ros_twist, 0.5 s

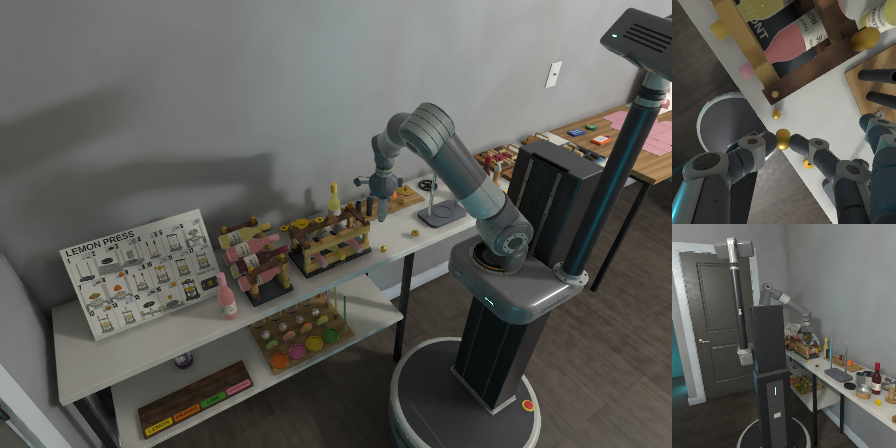R 152 -436 973, -1 -3 -100, -55 -84 3, 13, tips 0 -20 175, 30 95 176, 0 16 177, -30 97 176. Base. Camera 911 565 1906, -39 -68 -62, -86 50 -1

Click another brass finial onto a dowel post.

twist: {linear: {x: 0.080, y: -0.024, z: 0.048}, angular: {x: -0.01, y: 0.02, z: -0.53}}
gripper: {position: 0.000}
thumb: {thumb_x: 0.000, thumb_y: 0.000, thumb_z: 0.000}
index: {index_x: 0.000, index_y: 0.000, index_z: 0.000}
middle: {middle_x: 0.000, middle_y: 0.000, middle_z: 0.000}
ring: {ring_x: 0.000, ring_y: 0.000, ring_z: 0.000}
cmd_vel: {linear: {x: 0.000, y: 0.000}, angular: {z: 0.000}}
